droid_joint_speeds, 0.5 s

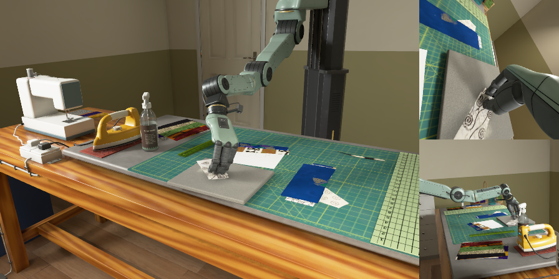R joints -49 63 34 21 -66 -59, 572 661 36, 24 0 -97, -16 99 -4, 0, tips 18 45 149, 27 61 150, 5 64 150, -16 65 146. Torso joints 599. Camera 758 1589 454, -16 -93 -32, -98 18 -4

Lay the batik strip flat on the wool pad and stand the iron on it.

[-0.03, 0.00, -0.01, -0.04, 0.07, 0.01, 0.88, 0.000, -0.016, 0.000, -0.001, 0.030, -0.004, 0.000, 0.014, 0.000, 0.000, 0.015, 0.000, 0.000]
